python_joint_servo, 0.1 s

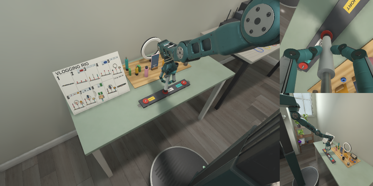R joints 28 41 31 -14 -109 -20, 436 -220 129, -1 -1 -100, 99 -14 -1, 19, tips 0 -18 151, 16 9 151, -15 9 150. Torso joints 838. Base. Camera 61 434 846, 46 -47 -76, -72 -70 0
arm.servo_j([0.490, 0.708, 0.535, -0.241, -1.908, -0.343])
arm.gripper.move(0.019)
arm.move_thumb(0.000, -0.018, 0.151)
arm.move_index(0.016, 0.009, 0.151)
arm.move_middle(-0.015, 0.009, 0.150)
torso.move(0.838)
base.move(0.000, 0.000, 0.000)

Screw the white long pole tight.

arm.servo_j([0.559, 0.760, 0.433, 0.029, -1.894, 0.037])
arm.gripper.move(0.004)
arm.move_thumb(0.000, 0.001, 0.141)
arm.move_index(-0.011, -0.006, 0.134)
arm.move_middle(0.009, -0.005, 0.135)
